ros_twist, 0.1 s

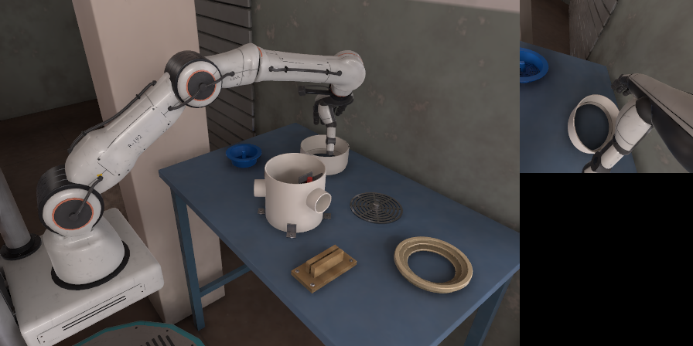R 815 10 98, 0 0 -100, 58 81 0, 136, tips 21 -39 162, 30 171 161, 6 172 162, -18 172 157, -41 167 131. Base. Camera -14 -768 664, 50 69 -53, 80 -60 -2

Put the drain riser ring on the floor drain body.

twist: {linear: {x: -0.013, y: 0.003, z: -0.074}, angular: {x: -0.05, y: 0.07, z: 0.00}}
gripper: {position: 0.136}
thumb: {thumb_x: 0.000, thumb_y: 0.000, thumb_z: 0.000}
index: {index_x: 0.000, index_y: 0.000, index_z: 0.000}
middle: {middle_x: 0.000, middle_y: 0.000, middle_z: 0.000}
ring: {ring_x: 0.000, ring_y: 0.000, ring_z: 0.000}
little: {little_x: 0.000, little_y: 0.000, little_z: 0.000}
cmd_vel: {linear: {x: 0.000, y: 0.000}, angular: {z: 0.00}}
